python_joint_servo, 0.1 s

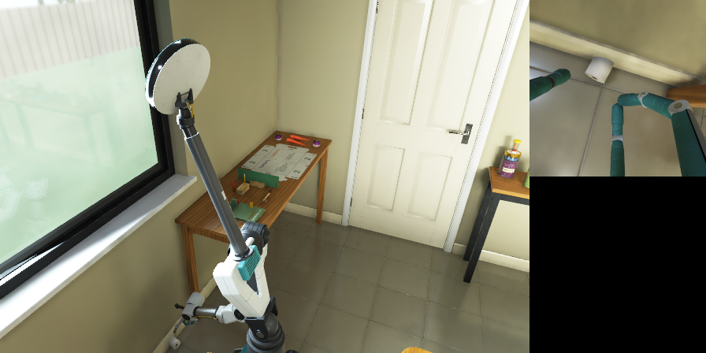R joints 19 -13 9 72 -22 -44 108, 585 -238 207, 41 -13 -90, -30 -95 0, 45, tips 0 -72 200, 6 3 200, -6 3 200. Torso joints 113. Base. Camera -356 1015 2009, 30 -82 -48, -94 -34 0
arm.servo_j([0.330, -0.230, 0.150, 1.252, -0.390, -0.764, 1.892])
arm.gripper.move(0.045)
arm.move_thumb(0.000, -0.072, 0.200)
arm.move_index(0.006, 0.003, 0.200)
arm.move_middle(-0.006, 0.003, 0.200)
torso.move(0.113)
base.move(0.000, 0.000, 0.000)

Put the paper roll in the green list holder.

arm.servo_j([0.352, -0.256, 0.171, 1.304, -0.391, -0.772, 1.854])
arm.gripper.move(0.044)
arm.move_thumb(0.000, -0.073, 0.200)
arm.move_index(0.005, 0.004, 0.199)
torso.move(0.087)
